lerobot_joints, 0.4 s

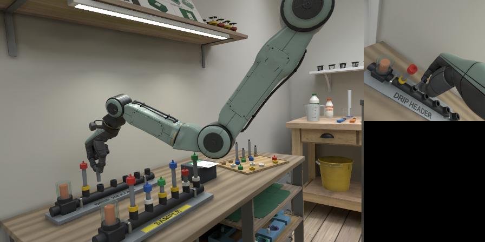R joints -4 31 85 -13 -79 19, 777 25 134, 4 -1 -100, 96 -28 4, 0, tips 20 43 148, 21 70 149, 9 54 75, -14 51 67. Torso joints 655. Base. Camera 102 762 378, 40 -91 -10, -92 -40 -6
{"j1.pos": -4.4, "j2.pos": 31.0, "j3.pos": 85.2, "j4.pos": -13.1, "j5.pos": -78.8, "j6.pos": 18.8, "grip.pos": 0, "thumb_x.pos": 19.6, "thumb_y.pos": 43.3, "thumb_z.pos": 147.9, "index_x.pos": 21.5, "index_y.pos": 70.5, "index_z.pos": 149.3, "middle_x.pos": 8.5, "middle_y.pos": 54.0, "middle_z.pos": 75.5, "ring_x.pos": -14.3, "ring_y.pos": 51.4, "ring_z.pos": 67.2, "t1.pos": 655.4, "forward.pos": 0.0, "left.pos": 0.0, "turn_left.pos": 0.0}

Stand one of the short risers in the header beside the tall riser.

{"j1.pos": -4.3, "j2.pos": 30.7, "j3.pos": 85.1, "j4.pos": -13.0, "j5.pos": -78.4, "j6.pos": 18.8, "grip.pos": 0, "thumb_x.pos": 21.5, "thumb_y.pos": 56.5, "thumb_z.pos": 143.6, "index_x.pos": 23.6, "index_y.pos": 57.9, "index_z.pos": 144.9, "middle_x.pos": 8.5, "middle_y.pos": 53.2, "middle_z.pos": 76.0, "ring_x.pos": -14.3, "ring_y.pos": 51.4, "ring_z.pos": 67.1, "t1.pos": 655.4, "forward.pos": 0.1, "left.pos": 0.0, "turn_left.pos": 0.0}
